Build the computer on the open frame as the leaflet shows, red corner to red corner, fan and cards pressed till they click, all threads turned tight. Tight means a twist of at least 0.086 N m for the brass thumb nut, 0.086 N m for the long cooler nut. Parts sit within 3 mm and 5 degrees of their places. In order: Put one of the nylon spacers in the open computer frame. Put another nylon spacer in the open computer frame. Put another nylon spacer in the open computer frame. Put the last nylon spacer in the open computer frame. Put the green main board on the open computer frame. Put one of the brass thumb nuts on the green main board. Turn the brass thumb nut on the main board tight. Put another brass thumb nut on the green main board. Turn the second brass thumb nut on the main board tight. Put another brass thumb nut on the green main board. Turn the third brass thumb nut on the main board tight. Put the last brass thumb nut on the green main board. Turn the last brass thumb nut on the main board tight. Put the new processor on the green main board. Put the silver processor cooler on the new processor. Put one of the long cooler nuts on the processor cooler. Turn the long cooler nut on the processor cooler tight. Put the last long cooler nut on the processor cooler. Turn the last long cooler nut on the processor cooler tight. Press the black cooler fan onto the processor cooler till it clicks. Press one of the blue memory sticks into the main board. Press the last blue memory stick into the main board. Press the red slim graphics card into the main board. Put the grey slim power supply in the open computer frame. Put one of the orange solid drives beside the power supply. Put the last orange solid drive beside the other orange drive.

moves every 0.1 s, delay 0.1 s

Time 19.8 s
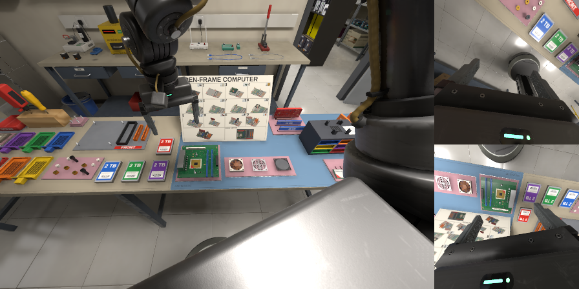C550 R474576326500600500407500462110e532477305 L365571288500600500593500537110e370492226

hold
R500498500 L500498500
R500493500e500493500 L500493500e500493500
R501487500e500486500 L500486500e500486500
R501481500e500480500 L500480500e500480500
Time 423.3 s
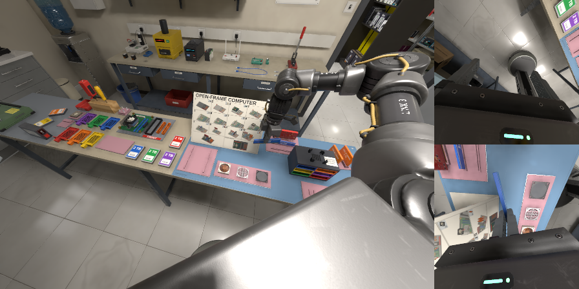C550 R561638365500600500506500400005e610546338 L365572288500600500593500537110e370492226

R453503480500489501500
R456504481500490501500
R462506484500491500500e466501513
R470507487500493500500e470500510
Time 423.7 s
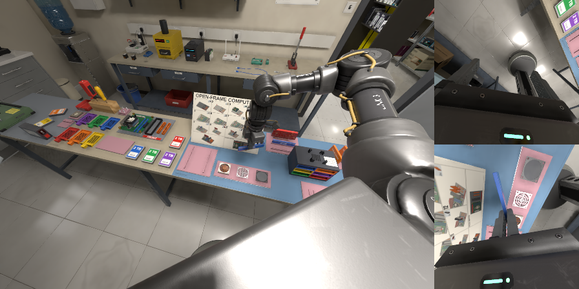C550 R540639357500600500522500402005e595547346 L365572288500600500593500537110e370493226

R479506491500495500500
R488504495500497500500
R495502498
R499500499
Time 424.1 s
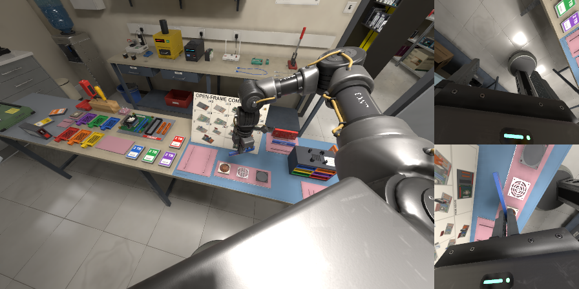C550 R531642353501600500530500404005e585547349 L365572288500600500593500537110e370493226

hold
hold
hold
B505500506
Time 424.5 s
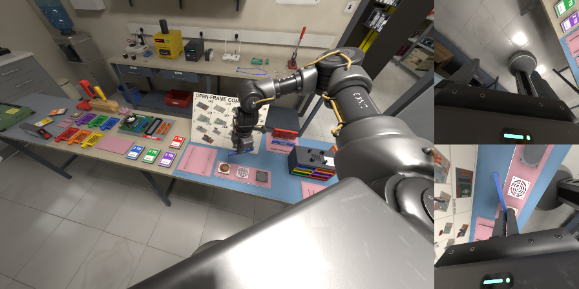C550 R530642352500600500530500405005e585547349 L365572288500600500593500537110e369493226

B515500517
B526501531
R496502503499500500500 L496503503 B536501541
R495502504 B545502550
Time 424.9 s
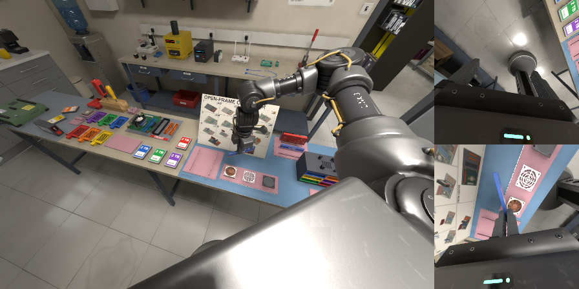C549 R530642353500600501530501405005e586547347 L365571289500600500593500537110e369493228

B553503559
R498500501 L498501500 B558503567
B562504571
B564504575
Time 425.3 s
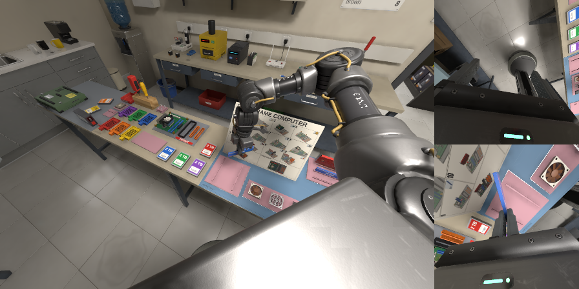C550 R530642352500600500530500405005e589547344 L365572288500600500593500537110e370493226

L498500499 B566505577
B565504574
B562504571
B558504567
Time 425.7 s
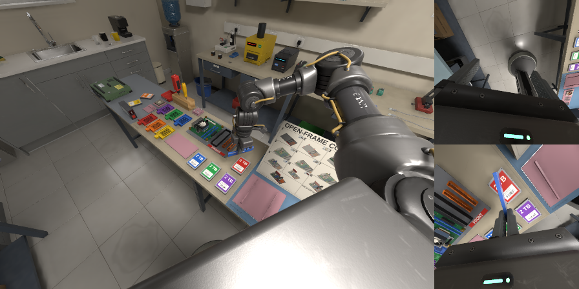C550 R530642352500600500530500405005e589547343 L365572288500600500593500537110e371493225

B552504562
B543503549
L501499497 B534502538
L503498498 B525501527
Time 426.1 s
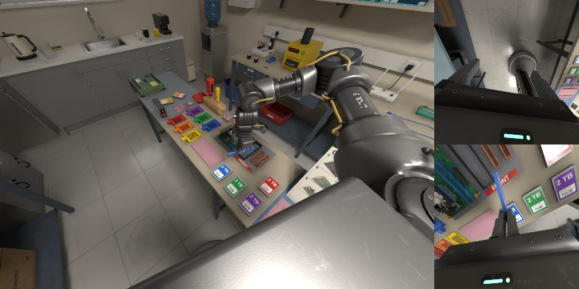C550 R530642352500600500530500405005e588547345 L365572288501600500593500537110e371493225

R504499498 B515501516
R505499498 L504497499
hold
hold
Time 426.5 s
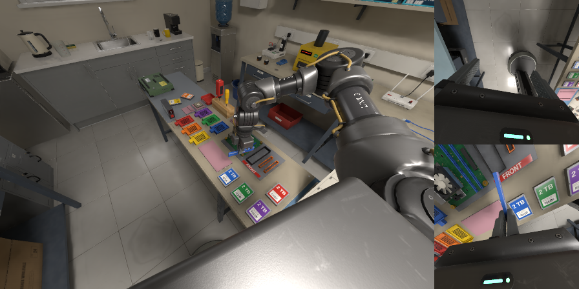C550 R531642352500600500530500405005e585547348 L365572288500600500593500537110e370492225

hold
hold
R498500501
hold
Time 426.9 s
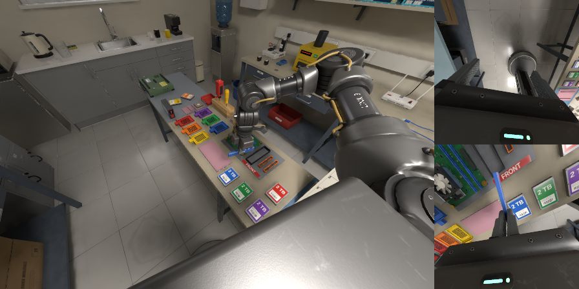C550 R530642353500600500530500405005e586547349 L365572288500600500593500537110e370493226

hold
hold
L501500499
L500500500 B500500500
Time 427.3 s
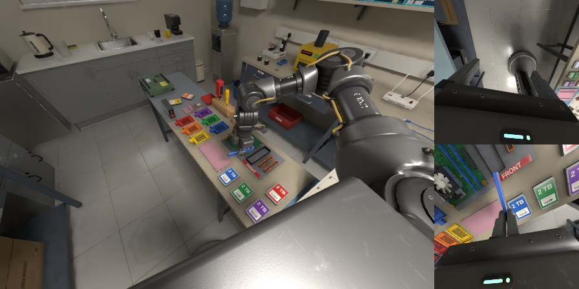C550 R530642353500600500530500405005e585547349 L365571288500600500593500537110e369493226

R501501504500499500500
R504503509500498500500
R508506517500496500500
R512509526500493500500
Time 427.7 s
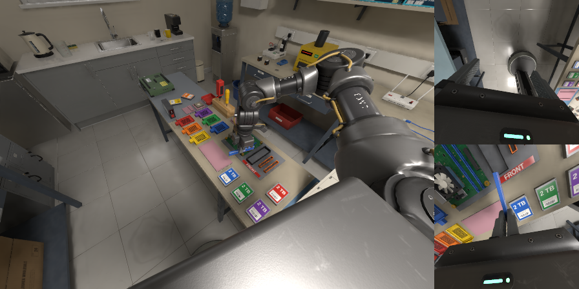C550 R531643355500600500532500405005e586548349 L365572288500600500593500537110e370492226

R515512534500491500500
R516514539501490500500
R517516539501489500500
R516517537501490500500
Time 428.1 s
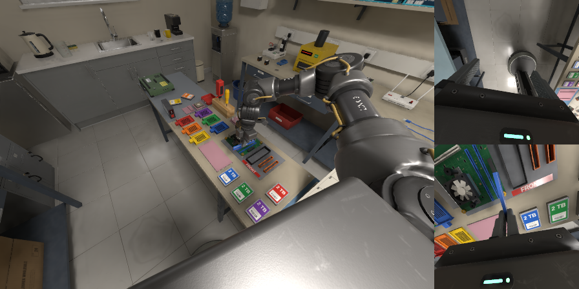C550 R538648370500600500545500411005e587550349 L365571288500600500593500537110e370492226

R514519533501491500500
R512522528501492500500
R509524521501494500500
R505524514e488511503
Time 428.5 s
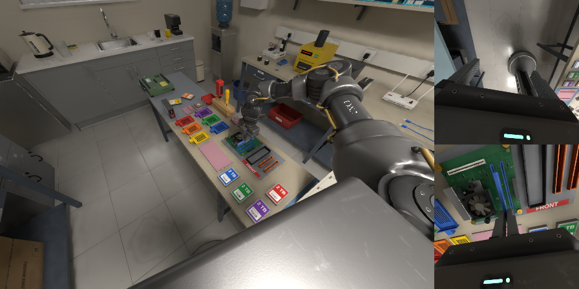C550 R544657383500600500556500417005e585555349 L365571288500600500593500537110e370492226

R503519508500498500500e490509502
R501512503
R500506500
L500500499
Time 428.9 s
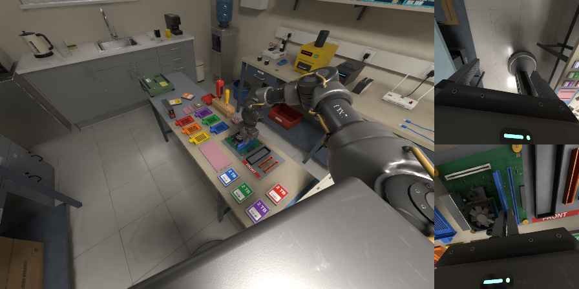C550 R545665386500600500558500419005e581560350 L365572288500600500593500537110e370493226

hold
hold
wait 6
R500500500500501500500
R500501501
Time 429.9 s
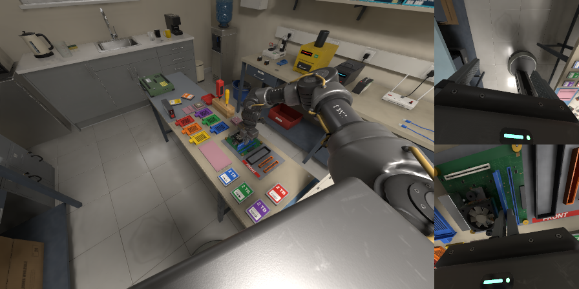C550 R545665386500600500558500419005e581560350 L365572288500600500593500537110e369493226

R500503500
R500505500
R500505500
R500505500
